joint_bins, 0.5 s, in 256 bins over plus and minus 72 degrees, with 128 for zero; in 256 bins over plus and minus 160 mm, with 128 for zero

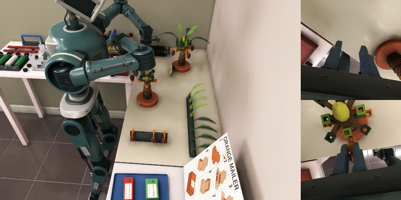R joints 99 -10 -97 114 -101 88 123, 277 104 1061, 32 1 -95, 1 -100 -1, 10. L joints 100 77 -112 133 83 -79 83, 318 295 1011, 0 0 -100, 45 -89 0, 35. Torso joints 495. Base. Camera 429 -978 1823, -5 75 -66, 100 7 0

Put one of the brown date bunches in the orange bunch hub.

127 128 127 127 127 127 127 1 128 128 128 128 128 128 128 81 128 128 128 128
